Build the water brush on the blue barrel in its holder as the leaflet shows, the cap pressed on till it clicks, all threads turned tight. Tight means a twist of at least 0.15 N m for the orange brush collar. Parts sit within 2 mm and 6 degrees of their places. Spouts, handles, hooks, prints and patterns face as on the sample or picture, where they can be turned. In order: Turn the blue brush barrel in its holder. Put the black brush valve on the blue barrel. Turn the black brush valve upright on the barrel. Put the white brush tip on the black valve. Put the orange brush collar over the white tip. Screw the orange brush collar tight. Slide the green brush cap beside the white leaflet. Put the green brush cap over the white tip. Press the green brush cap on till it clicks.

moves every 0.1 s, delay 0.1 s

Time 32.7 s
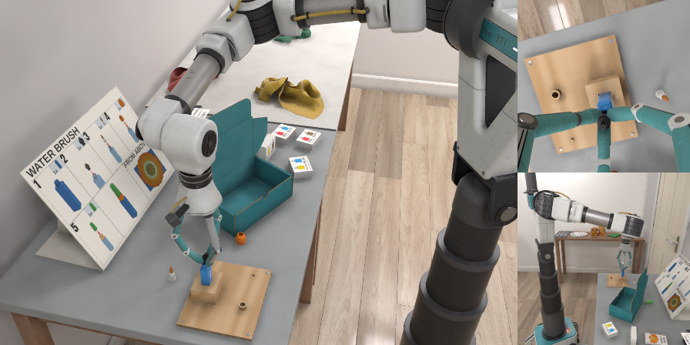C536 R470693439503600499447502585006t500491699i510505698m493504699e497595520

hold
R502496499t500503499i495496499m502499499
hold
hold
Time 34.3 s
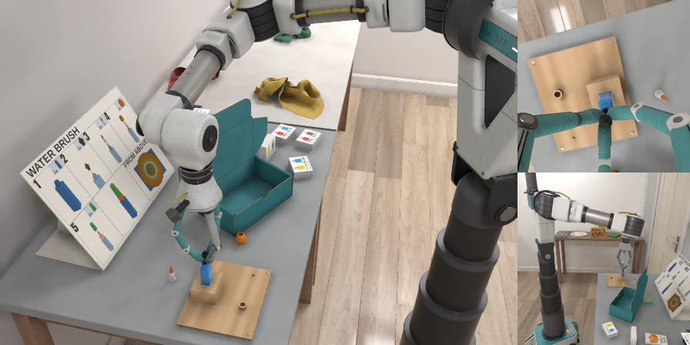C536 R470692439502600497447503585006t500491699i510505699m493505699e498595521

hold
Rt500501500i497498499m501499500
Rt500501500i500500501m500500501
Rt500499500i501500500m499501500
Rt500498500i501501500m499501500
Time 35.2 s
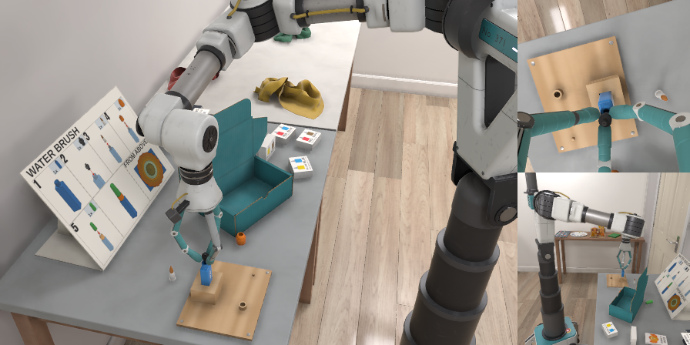C536 R470692439502600497447503585014t500487699i514507699m490507699e498595521

hold
R501498499m499500500
R501497499501500501500
R500496498502500502500
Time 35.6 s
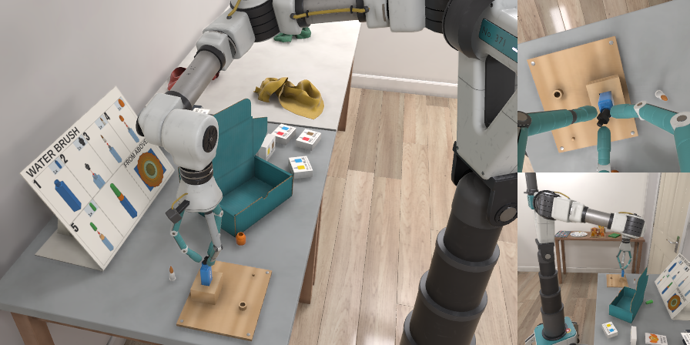C536 R470692439502600498447503585018t500485699i514507699m487508699e497595521

R500496498503500502500
R500497498
hold
hold
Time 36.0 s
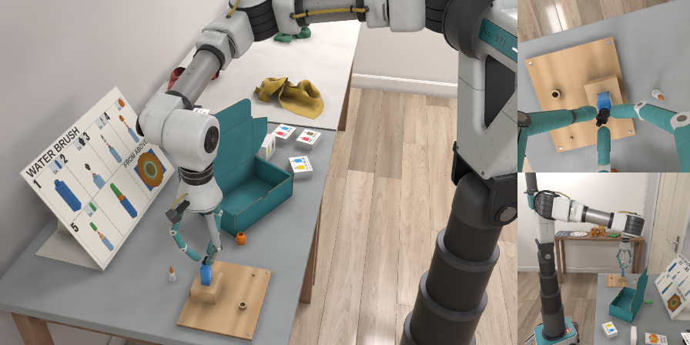C536 R470691439501600500447500585018t500485699i514507699m487508699e497594520

R502499500499499503500t500497500i502502500m497502500
R503499500498497506500
R505500501496495511500m498501500
R506500502495493515500
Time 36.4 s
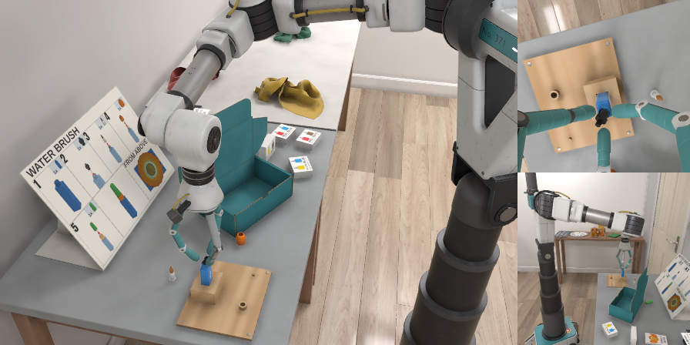C536 R470691439497600499445499584024t500482699i516509700m484509699e498593522

R508501502494492518500
R508500502494492520500
R508501501494492521500
R508502501494492521500
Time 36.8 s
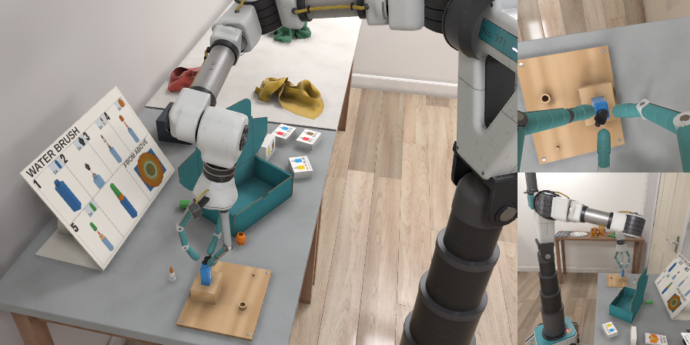C536 R470691439478597492439493579024t500482699i516509700m484509699e501593529

R508503501495491521500
R508504502496492522500
R508504501496492522500
R508504501496493521500e510512512
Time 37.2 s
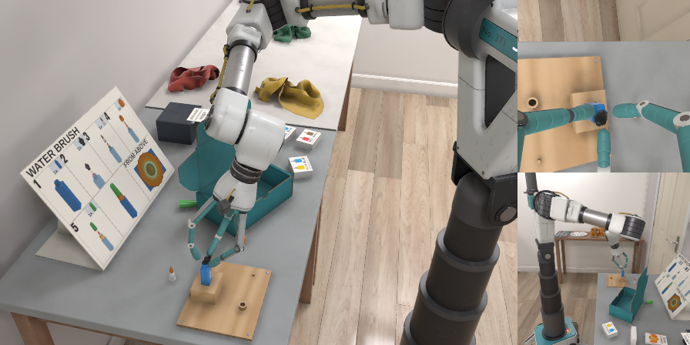C536 R471692439459590484435484574024t500482699i516509700m484509699e503594533

R506503500497494518500e508510510
R505502500498496514500
hold
hold
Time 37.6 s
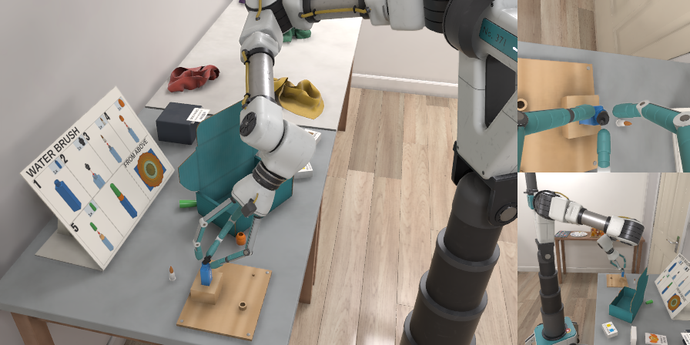C536 R471693439442578477435472571024t500482699i516509700m484509699e506599536

R501499499500499502500
hold
hold
hold
